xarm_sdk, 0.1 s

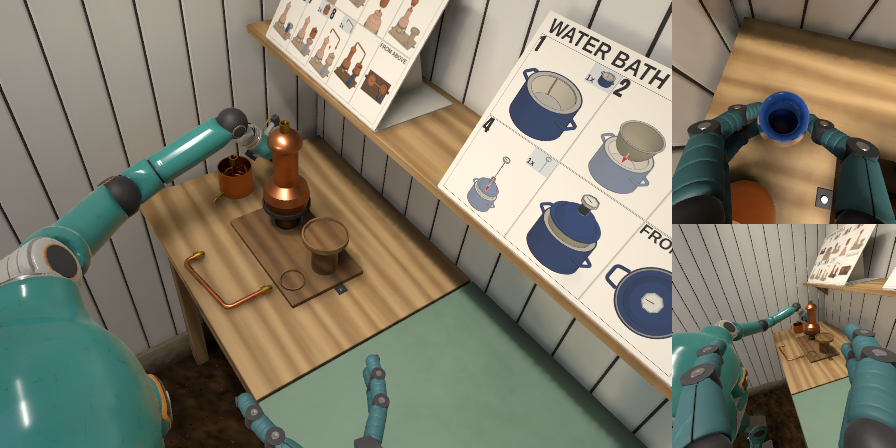R 311 -222 415, 21 98 -6, 97 -22 -10, 126, tips 0 -75 146, 12 74 147, -12 74 147. L 692 541 57, 60 11 -79, 19 -98 1, 41, tips 0 29 145, 12 -28 146, -12 -30 146. Base. Camera 149 -467 966, 42 57 -71, 83 -55 5
right.set_servo_cartesian([311.0, -221.7, 414.9, -122.1, -83.0, 19.6])
right.set_gripper_position(850)
right.move_thumb(0.0, -74.9, 145.6)
right.move_index(11.5, 73.7, 146.7)
right.move_middle(-11.5, 73.7, 146.7)
left.set_servo_cartesian([692.1, 540.9, 56.8, 179.3, -37.9, 11.2])
left.set_gripper_position(276)
left.move_thumb(0.0, 28.9, 144.8)
left.move_index(11.5, -28.3, 145.9)
left.move_middle(-11.5, -29.9, 146.3)
base.move(0.0, 0.0, 0.0)

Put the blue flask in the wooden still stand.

right.set_servo_cartesian([310.9, -221.7, 414.9, -122.0, -83.0, 19.6])
right.move_index(11.5, 73.6, 146.8)
right.move_middle(-11.5, 73.6, 146.8)
left.set_servo_cartesian([679.1, 536.8, 79.4, 179.1, -38.1, 9.9])
left.set_gripper_position(177)
left.move_thumb(0.0, 16.6, 141.7)
left.move_index(11.5, -19.5, 144.0)
left.move_middle(-11.5, -19.4, 143.9)
base.move(-0.1, 0.0, 0.0)
